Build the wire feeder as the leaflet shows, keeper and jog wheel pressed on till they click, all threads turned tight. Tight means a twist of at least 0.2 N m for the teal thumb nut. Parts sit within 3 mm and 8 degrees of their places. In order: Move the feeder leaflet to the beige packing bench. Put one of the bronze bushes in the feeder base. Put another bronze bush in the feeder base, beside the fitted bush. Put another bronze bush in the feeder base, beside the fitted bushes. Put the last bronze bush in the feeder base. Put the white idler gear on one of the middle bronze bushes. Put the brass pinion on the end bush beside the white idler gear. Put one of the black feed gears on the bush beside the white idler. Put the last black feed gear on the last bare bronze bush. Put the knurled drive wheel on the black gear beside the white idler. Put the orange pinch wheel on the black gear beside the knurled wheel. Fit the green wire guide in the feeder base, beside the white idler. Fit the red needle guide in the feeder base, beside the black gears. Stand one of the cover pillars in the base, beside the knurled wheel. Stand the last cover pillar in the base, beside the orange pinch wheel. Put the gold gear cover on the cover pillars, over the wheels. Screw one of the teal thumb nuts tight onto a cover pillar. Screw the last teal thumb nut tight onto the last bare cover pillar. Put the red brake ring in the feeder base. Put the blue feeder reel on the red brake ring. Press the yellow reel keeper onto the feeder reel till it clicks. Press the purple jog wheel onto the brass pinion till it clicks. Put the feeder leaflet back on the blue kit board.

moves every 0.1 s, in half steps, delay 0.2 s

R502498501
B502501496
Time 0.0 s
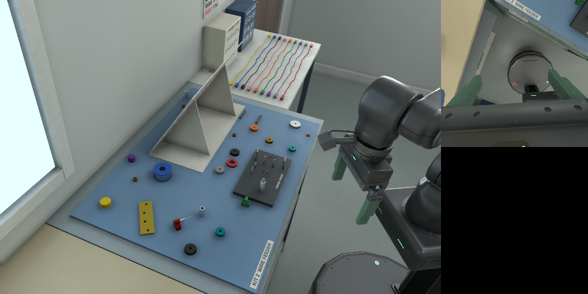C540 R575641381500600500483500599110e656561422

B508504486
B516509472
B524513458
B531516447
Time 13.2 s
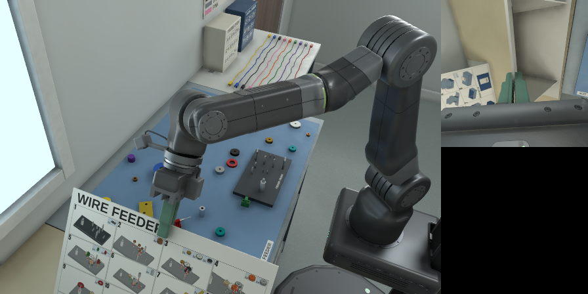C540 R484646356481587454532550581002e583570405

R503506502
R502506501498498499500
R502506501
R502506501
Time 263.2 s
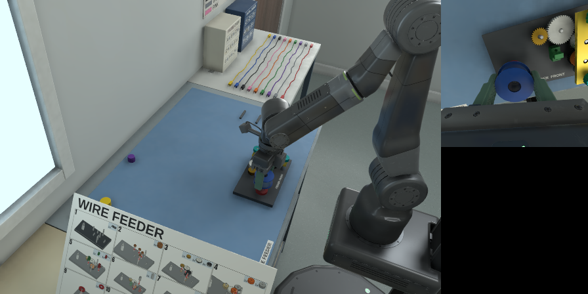C540 R545695444500600500554500584054e598563425

R503510499
R501508498
R500508500
R500508500
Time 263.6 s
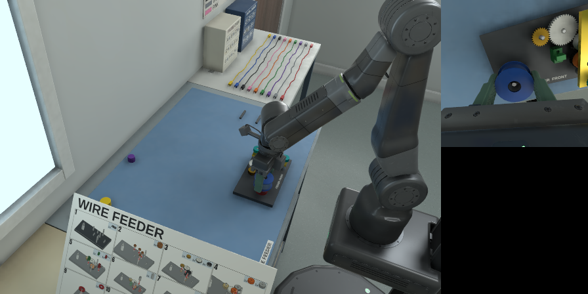C540 R545698444500600500554500584054e595564425

R502508501
R502508501
R502508501
R500508500
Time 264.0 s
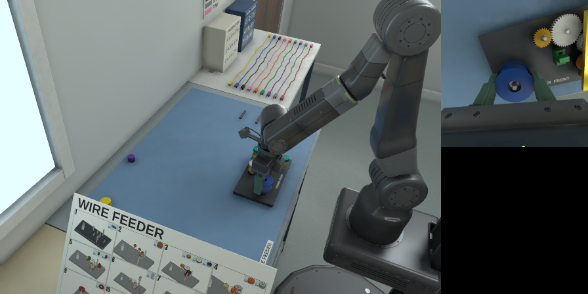C540 R545700444500600500554500584054e593564426

R501508498
hold
R502500501
hold
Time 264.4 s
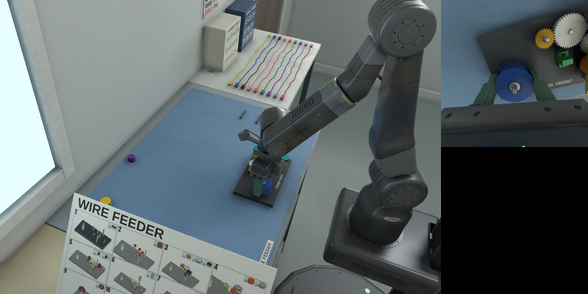C540 R544702444500600500554500584054e591565426

hold
R503500499500500500510
R503500499500500500508
hold
R500500500
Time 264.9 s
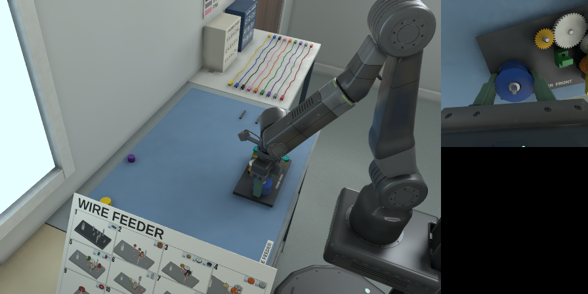C540 R544702444500600500554500584054e590565426

R500498500
R500484500
R500464500
R497436501
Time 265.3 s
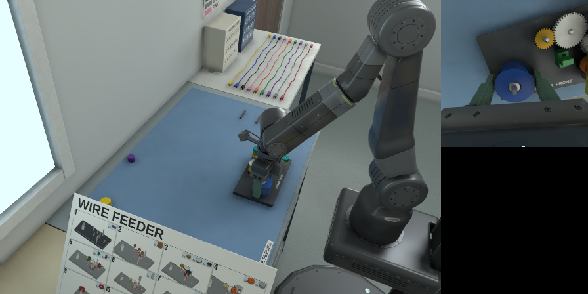C540 R544702444500600500554500584062e590565426

R485416498
R445422491500498500500
R403444483500496500500
R378466479500496500500
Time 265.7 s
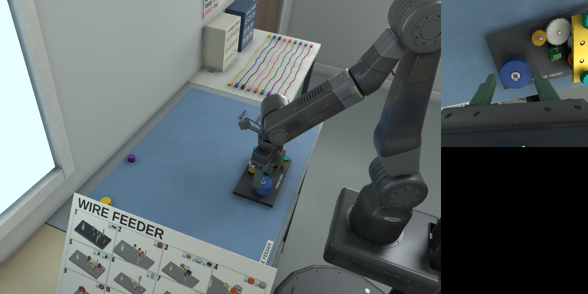C540 R543690444500600500554500584062e602562425

R372478481500494500480
R372484481500494500500
R373490479500494500500
R373494479499494502500
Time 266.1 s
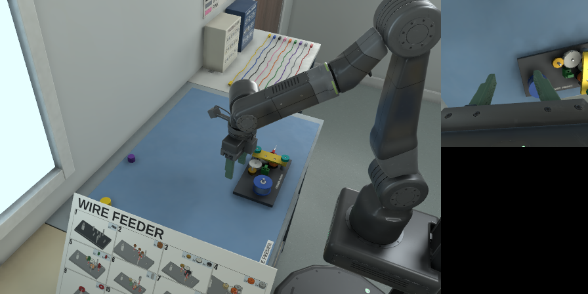C540 R519680440500600500551500586062e590565424

R372498481499494502500
R373502479499494502500
R373504479499492502500
R375508480499492502500
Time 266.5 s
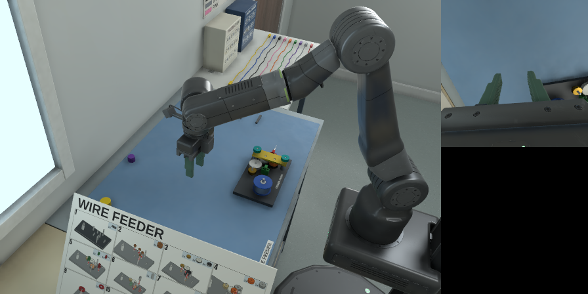C540 R491679436501600500547499588042e570575422

R375512480499494502500
R375518480499496502500
R378524482501496503500
R389532484501494503500
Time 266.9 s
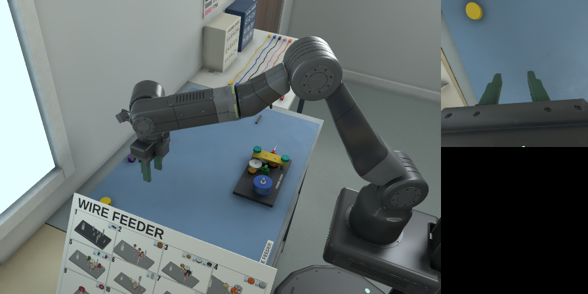C540 R460681430501600500542500591042e544597419

R404538486
R432546490499498502500
R460552493499498502500
R483542497
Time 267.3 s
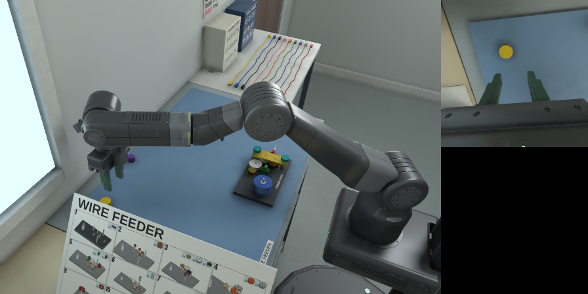C540 R439688427501600500539500592042e530618417

R497530501
R503514502
R503504502
hold
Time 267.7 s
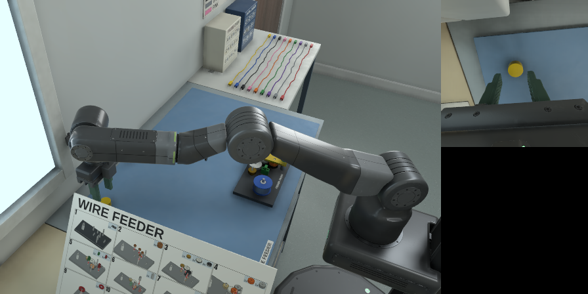C540 R433697426500600500538500592042e525630417

hold
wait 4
R503502502
R503506502
R503516502
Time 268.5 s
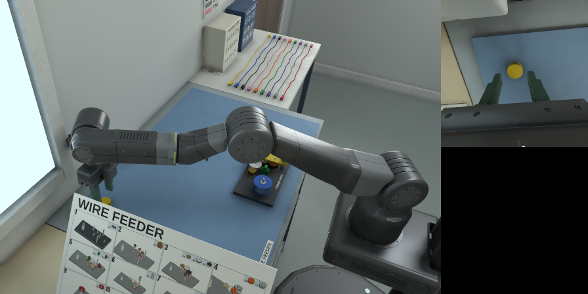C540 R433698426500600500538500592042e525630417

R503524502
R503528502
R503528502
R504522500
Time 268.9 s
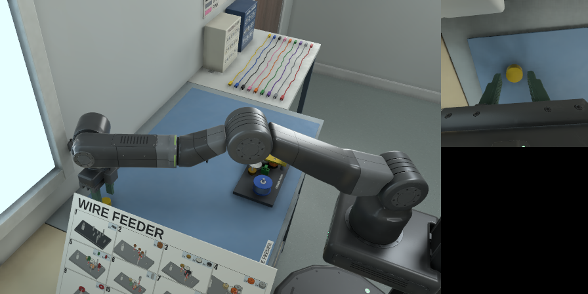C540 R433703426500600500538500592042e525631417

R503512499
hold
R502500501
R503498502500500500475
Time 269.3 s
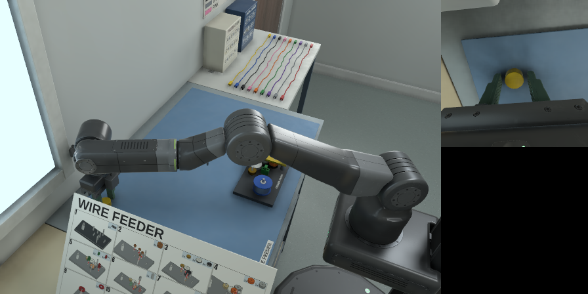C540 R433707426500600500538500592042e524632417

R503498502
hold
hold
hold
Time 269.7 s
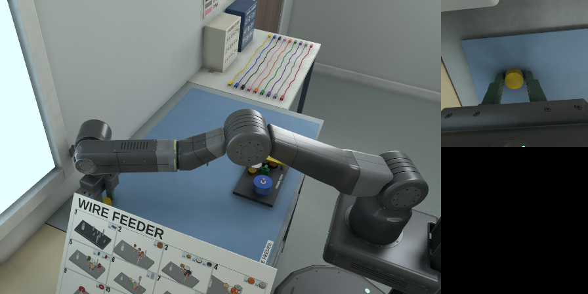C540 R433707426500600500538500592029e524632417

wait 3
R506484501
R512468503
R543458506
R578460513
R607458516
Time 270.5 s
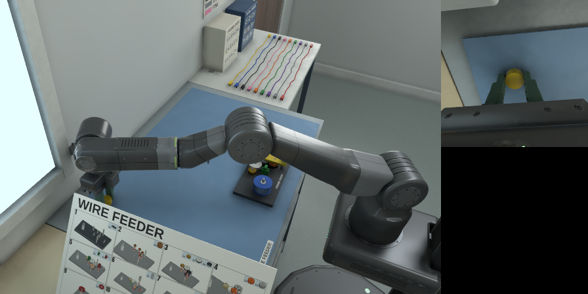C540 R434704427500600500538500592029e525629417

R621464520
R627470521
R629474522
R628476519
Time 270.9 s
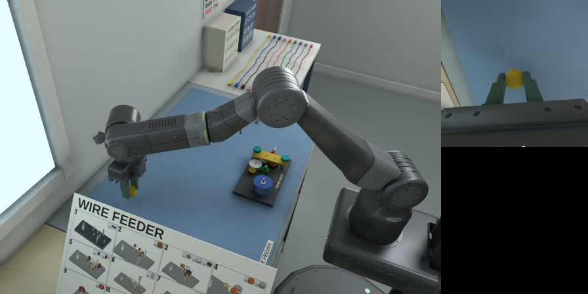C540 R454696430499600500538501592029e540602419

R628478519
R629480522
R629480522
R630482520
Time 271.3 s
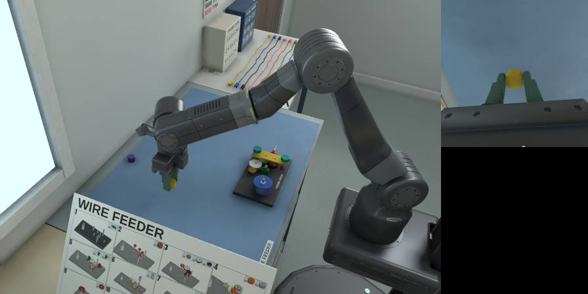C540 R481691434499600500538501592029e559582421

R630484520
R627486521
R625490520
R619494519
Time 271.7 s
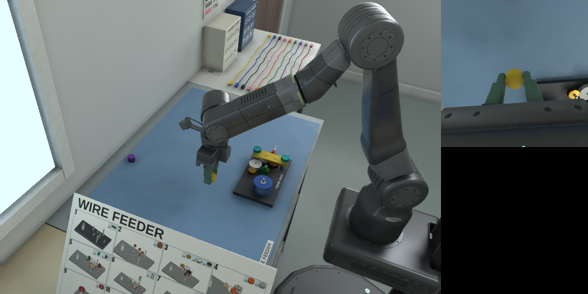C540 R509688438499600500538501592029e579570423

R608496517
R589502515
R568508510
R543514506
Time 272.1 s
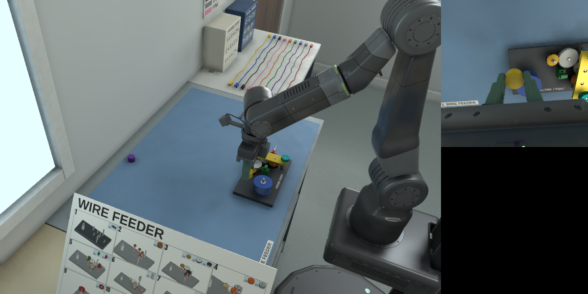C540 R534686443499600500538501592029e598563425

R521514503
R508510502
hold
hold
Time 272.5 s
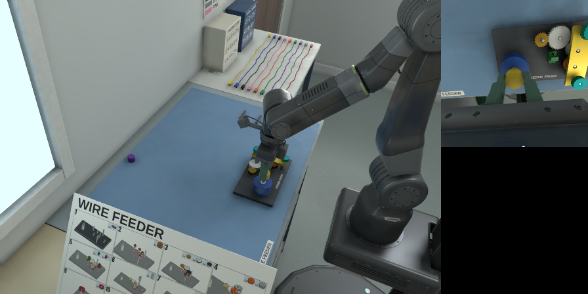C540 R545689444500600500538500592029e603561425

hold
hold
R500500500
R498502499
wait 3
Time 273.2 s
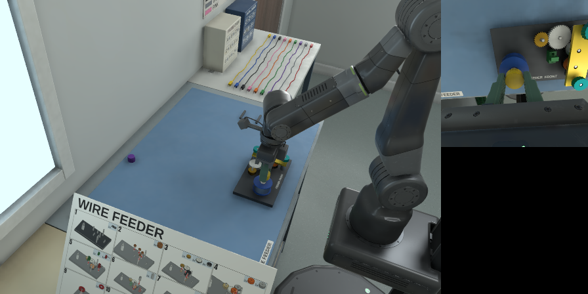C540 R545689444500600500538500592029e603561425

R500500500
R500502500
R500504500
R500506500
R500508500
